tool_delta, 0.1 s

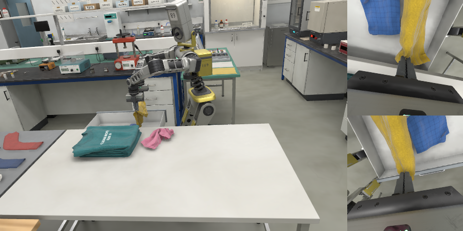R -297 686 1797, 0 100 0, -100 0 9, 1. L -316 686 1601, -1 100 0, 100 1 -9, 2. Base. Camera 1571, -4 42 91, 100 8 0

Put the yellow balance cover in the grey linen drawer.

R500483528500500500499 L500517527500500500499 B500500500
